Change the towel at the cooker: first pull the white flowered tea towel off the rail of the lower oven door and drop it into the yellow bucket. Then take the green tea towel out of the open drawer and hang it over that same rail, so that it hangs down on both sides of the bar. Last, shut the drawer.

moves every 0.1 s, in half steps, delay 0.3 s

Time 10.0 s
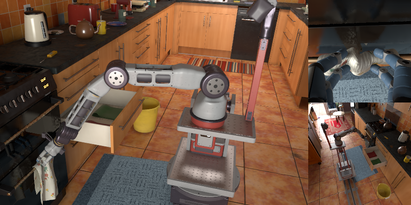C526 R365737560441579516527500596048t519471647i518535647m482529646r482473647e461614552

R503504499500500500500t500506500i500495500m500495500r500505500
Rt500506500i500495500m500495500r500505500
Rt499506499i500495500m500495500r500505500
Rt499507499i500494500m500495500r500505500
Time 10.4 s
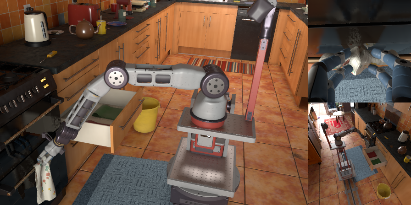C526 R364737560440579516526500596037t519478647i518530647m482524646r482479646e461614552

Rt500506500i500494500m500495500r500505500
Rt500505500i500494500m500495500r500505500
Rt500505500i500494500m500495500r500505500
Rt500506500i500494500m500495500r500505500
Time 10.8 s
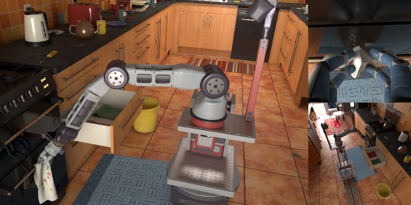C526 R364737560440579516526500596027t518484647i518526647m482519647r482484646e461614552

Rt500506499i500493499m500495500r500505500
Rt500507499i500493499m500495500r500505500
Rt499507499i500493499m500494500r500505500
Rt499504500m500494500r500505500
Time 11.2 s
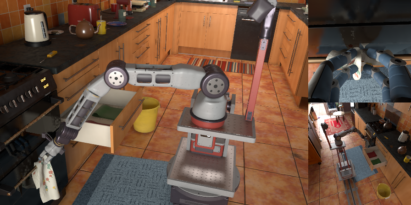C526 R364737560440579516527500596016t519490647i518522647m482513647r482491647e461614552

R503504499t499501499i500498499m500493499r500506499
Rm500492499r500507499
Rt499504498i500495498m500495497r500504498
Rt499515493i500479492m500479489r500520489
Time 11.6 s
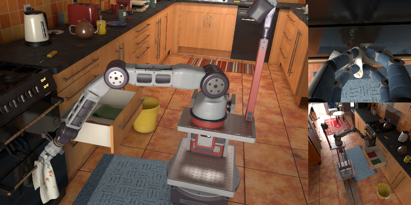C526 R364737560440579516526500596013t519492648i518521648m482511648r482493648e461614552

Rt500526486i500464482m500465477r500534476
Rt500529481i500458474m500457467r500542466
Rt500526483m500457468r500542467
Rt500525483
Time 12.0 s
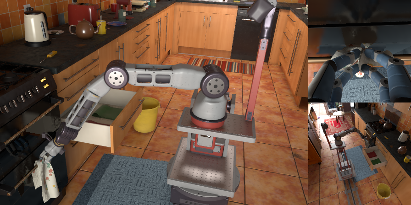C526 R364737560440579516526500596001t519498645i518515645m482509647r482494647e461614552

hold
hold
hold
hold
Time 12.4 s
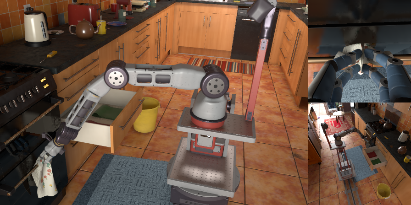C526 R364737560440579516526500596001t518499644i518515645m482509647r482495647e461614552

hold
hold
hold
hold
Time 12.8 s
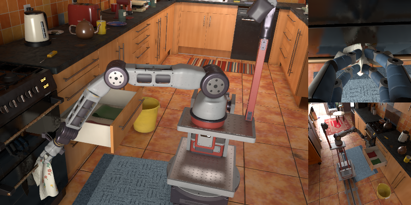C526 R364737560440579516526500596001t518499644i518515645m482509647r482495647e461614552

R516484495
R532462492501500498500
R543442487
R546436486501500498500
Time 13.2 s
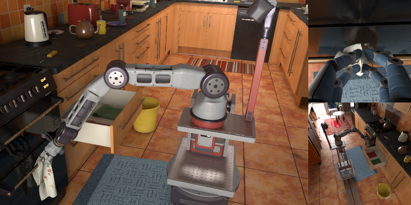C526 R365736560440579516526500596000t518499644i518515645m482509647r482495647e462613552

R549432486
R551432487
R555430487499500497500
R558428486497500496500
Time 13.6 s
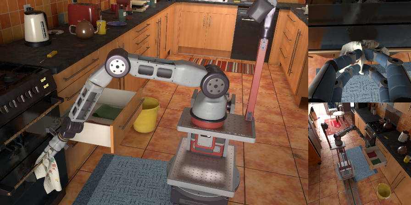C526 R374724557441579517526499597000t518499644i518515645m482509647r482495647e464596550

R563424484498500495500
R567420482498500495500
R570416481498500495500
R573416483497500494500
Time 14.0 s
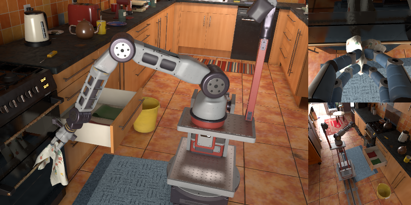C526 R385709555442580516526500597000t518499644i518515645m482509647r482495647e470578548

R574416486495498493500
R575416488492496493500
R575414493490494493500
R574412497488494493500
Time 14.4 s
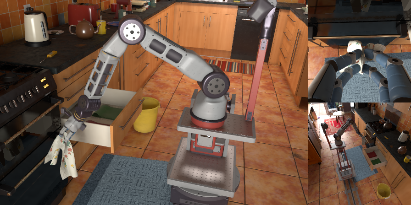C526 R400693551445582514525501597000t518499644i518515645m482509647r482495647e481559547

R573410503486492492500
R572412505487490491500
R574412506490490490500
R573410503491490491500i500461475
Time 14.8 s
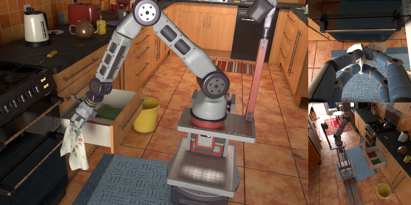C526 R415675550448585505521507597000t518499644i518515645m482509647r482495647e497541550

R575410504496490491500
R574412506500490491500
R574412506505490491500
R573412503508492493500
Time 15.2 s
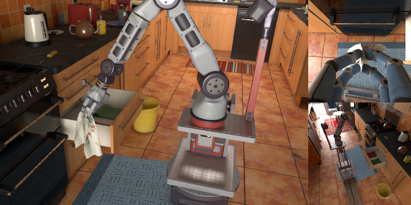C526 R429657550453588496515512598000t518499644i518515645m482509647r482495647e517527554

R570414502512492495500
R565420501514492496500
R552434501511494497500
R536454501510496499500
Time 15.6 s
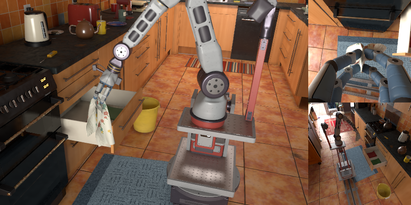C526 R444640551457590498509507599000t518499644i518515645m482509647r482495647e539517554

R518476501
hold
hold
hold
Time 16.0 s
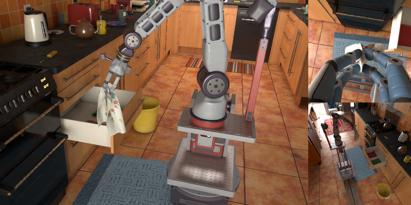C526 R452629552458591503506500600000t519499644i518515645m482509647r482495647e553514554

R500500500
hold
R501500498
hold
